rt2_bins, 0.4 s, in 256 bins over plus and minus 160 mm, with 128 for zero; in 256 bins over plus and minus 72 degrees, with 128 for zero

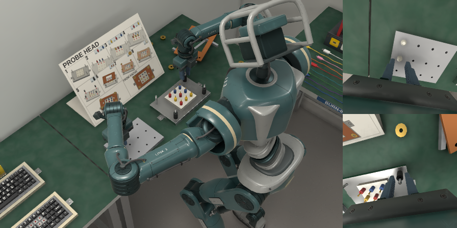R 429 -88 56, 0 1 -100, 1 -100 -1, 28. L 361 360 61, 0 0 -100, 0 -100 0, 28. Base. Camera -385 871 1357, 43 -45 -78, -74 -68 -1

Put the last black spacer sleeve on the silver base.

0 155 104 160 128 124 128 191 128 128 122 128 128 128 190 128 128 128
